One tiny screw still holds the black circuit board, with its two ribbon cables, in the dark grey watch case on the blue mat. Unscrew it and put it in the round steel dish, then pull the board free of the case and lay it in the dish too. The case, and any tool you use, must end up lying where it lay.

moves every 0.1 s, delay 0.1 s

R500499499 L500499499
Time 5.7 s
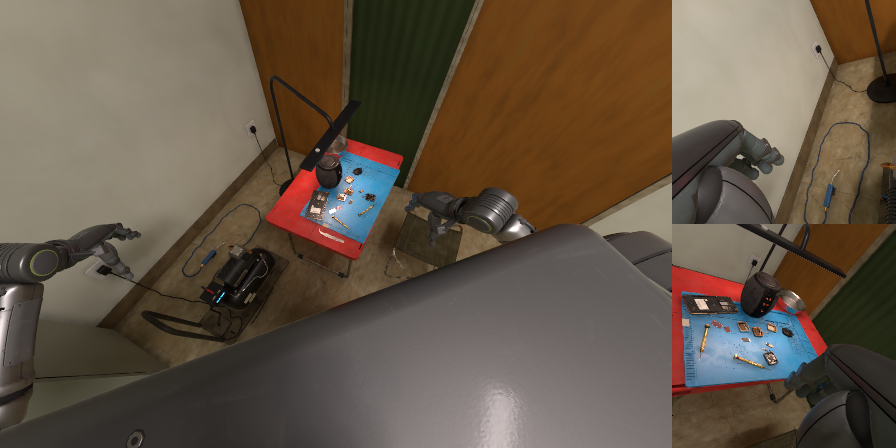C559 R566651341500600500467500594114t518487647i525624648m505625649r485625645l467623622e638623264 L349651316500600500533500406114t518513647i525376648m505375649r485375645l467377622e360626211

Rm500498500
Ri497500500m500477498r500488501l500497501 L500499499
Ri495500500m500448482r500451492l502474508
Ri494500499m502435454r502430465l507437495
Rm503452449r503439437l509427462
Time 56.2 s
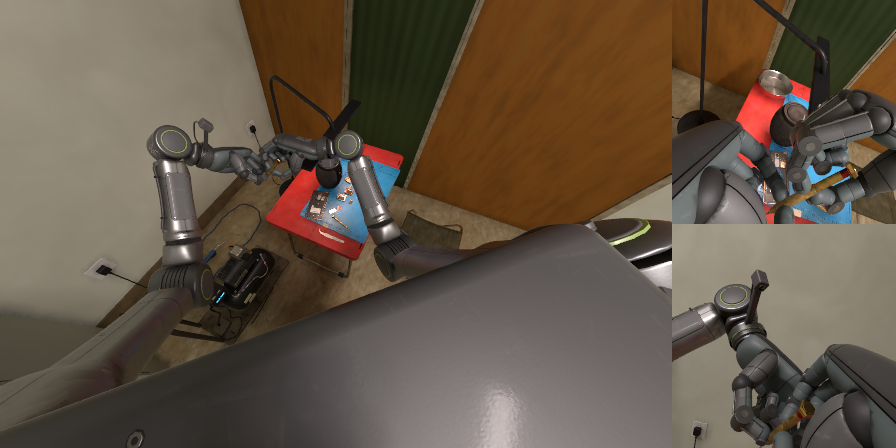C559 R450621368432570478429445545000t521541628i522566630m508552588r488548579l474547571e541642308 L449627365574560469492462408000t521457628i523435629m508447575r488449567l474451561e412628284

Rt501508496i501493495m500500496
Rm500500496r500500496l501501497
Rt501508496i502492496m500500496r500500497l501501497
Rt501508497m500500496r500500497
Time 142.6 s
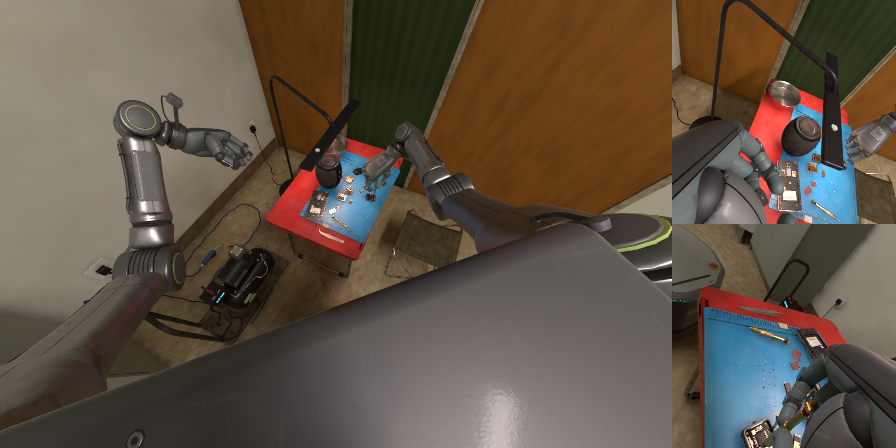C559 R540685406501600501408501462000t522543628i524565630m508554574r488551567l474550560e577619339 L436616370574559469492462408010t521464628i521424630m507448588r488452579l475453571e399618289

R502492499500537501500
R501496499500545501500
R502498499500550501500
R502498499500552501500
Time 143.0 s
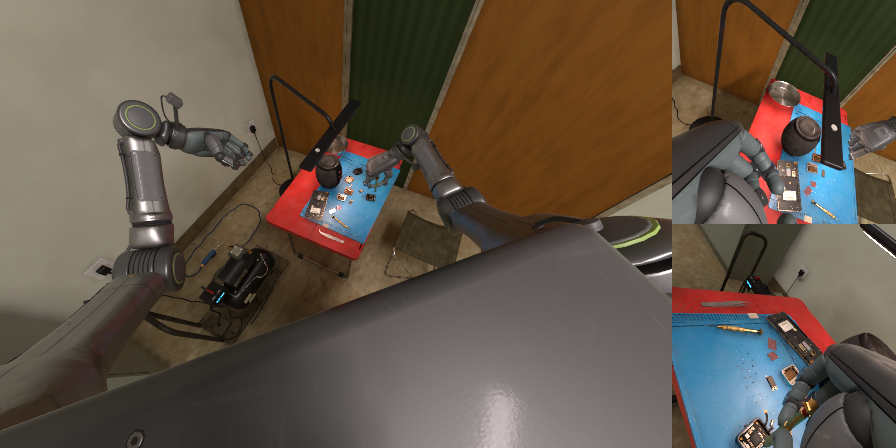C559 R541682406501600500400501493000t522543628i524565630m508554574r488551567l474550560e584624331 L436616370574559469492462408010t521464628i521424630m507448588r488452579l475453571e399618289

R502498498501553501500
R501498499501553501500
R501498499501553500500
R501498499501552500500
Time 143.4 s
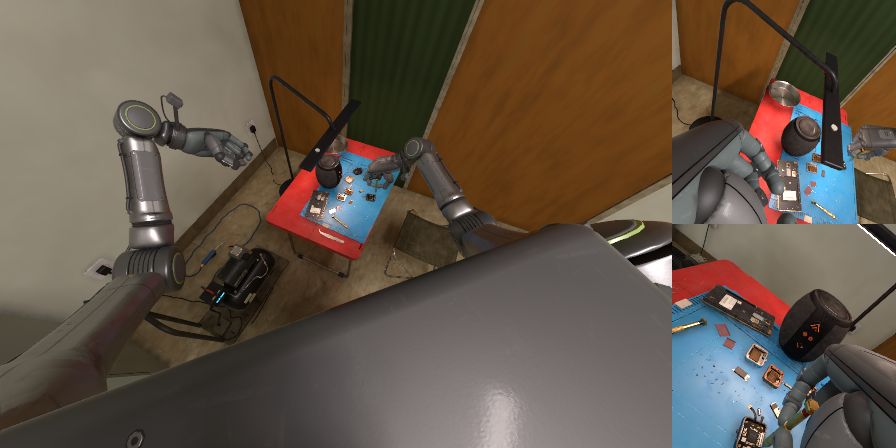C559 R542683406501600499415501553000t522543628i524565630m508554574r488551567l474550560e592634315 L436616370574559469492462408010t521464628i521424630m507448588r488452579l475453571e399618290

R501498499501552500500
R502498499502553500500
R502498500502554500500t502509496i500490494
R502498500501556499500
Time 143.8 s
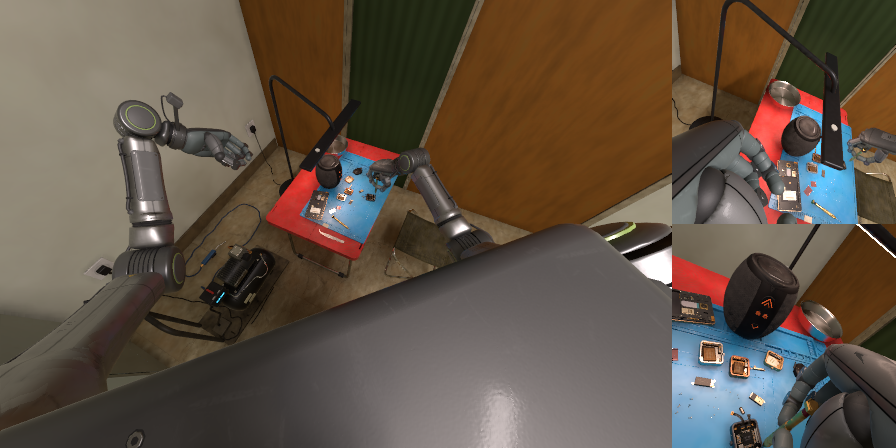C559 R542682406500600498455501589000t522543628i524565630m508554574r488551567l474550560e587641306 L436616371574559469492462408010t521464628i521424630m507448588r488452579l475453571e399618290

R502498500501559499500
R502498500501562499500
R502498500501565498500
R502498500500567498500
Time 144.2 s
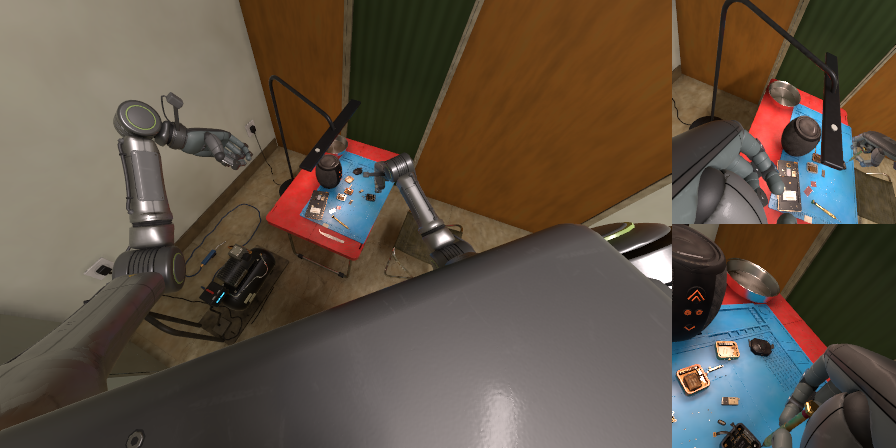C559 R543683406499600499507501600000t522543628i522564630m508554574r488551567l474550560e578644304 L436616371574559469492462408010t521464628i521424630m507448588r488452579l475453571e399618290

R502498499500568498500
R502498499500568498500
R502498499500568498500
R502497499500563497500
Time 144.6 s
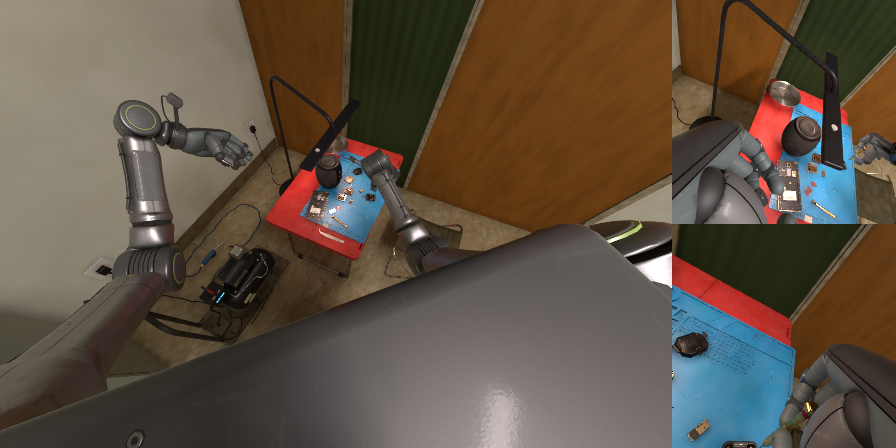C559 R544683406498600500576502565000t522543628i522564630m508554574r488551567l474550560e558642312 L436616371574559469492462408010t521464628i521424630m507448588r488452579l475453571e399618290

R502497499499555497500
R501497499499541497500
R501497499499525498500
hold
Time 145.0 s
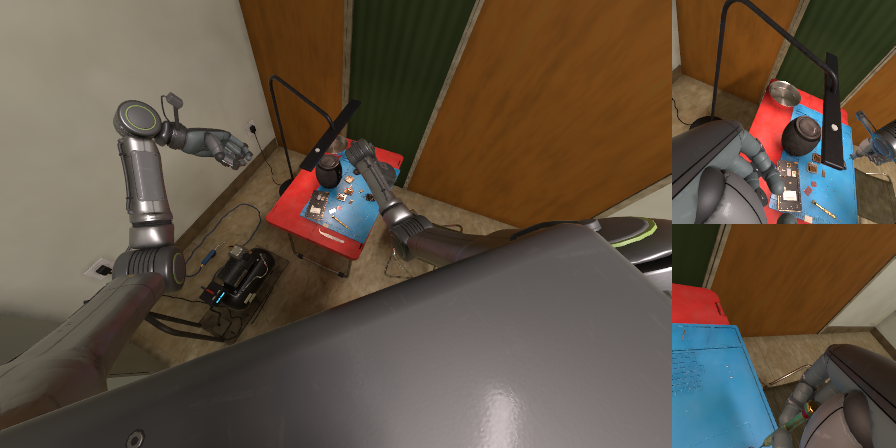C559 R545683406499600501598501518000t522543628i522564630m508554574r488551567l474550560e552636321 L436616370574559469492462408010t521464628i521424630m507448588r488452579l475453571e399618290

hold
R500498499t501508496i502493495
Rt500505498i501495497
Rt500504498i501496498
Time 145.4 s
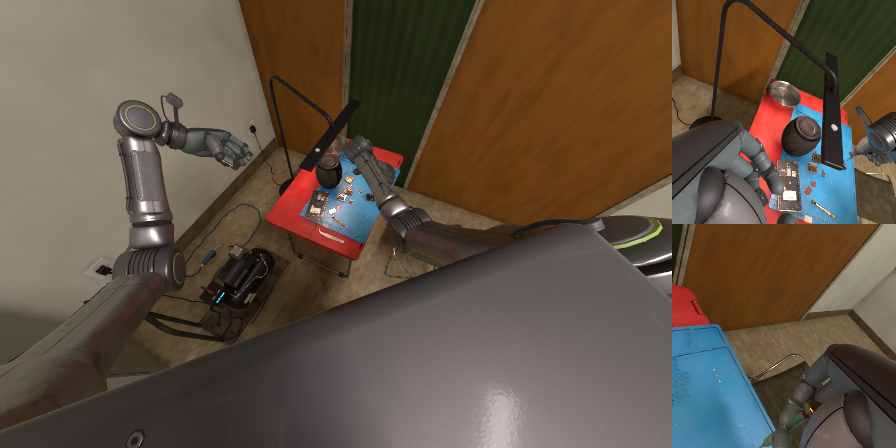C559 R545682406500600500600500507000t522543628i522565630m508554574r488551567l474550560e550634324 L436616370574559469492462408010t521464628i521424630m507448588r488452579l475453571e399618289

hold
R499500499
R498502499
R497504499
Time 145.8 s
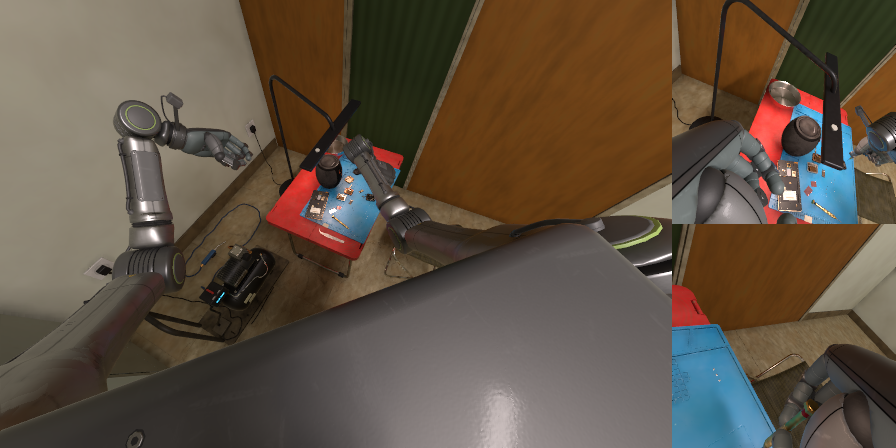C559 R545682406500600500600500508000t522543628i522565630m508554574r488551567l474550560e550634324 L436616370574559469492462408010t521464628i521424630m507448588r488452579l475453571e399618290

R497505499
R498505500
R499505499
R500505499
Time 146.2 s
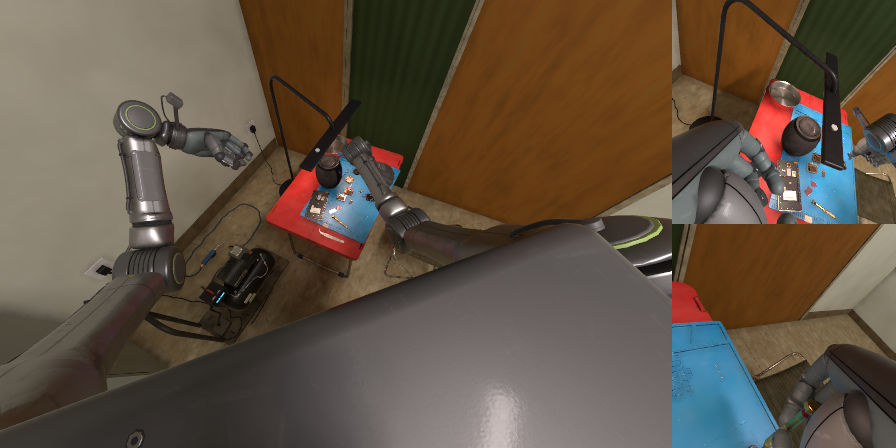C559 R544684406500600500600500508000t522543628i522565630m508554574r488551567l474550560e550634324 L436616370574559469492462408010t521464628i521424630m507448588r488452579l475453571e399618290

hold
R500502499
R500501500
R500501500
